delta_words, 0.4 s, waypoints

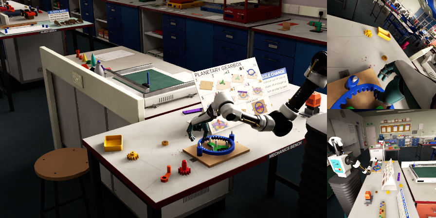R 134 826 1630, -4 100 1, -94 -4 35, 33, tips 15 23 124, 24 71 125, 6 71 126, -10 41 66, -22 40 59. Base. Camera 885, -1 38 92, 100 3 0

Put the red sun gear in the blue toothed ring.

R left 41 up 37 near 60 tipaway 2 ccw 8 tipleft 11 open 1t500499500i500501500m500501500r500500499l501500500 B500500500
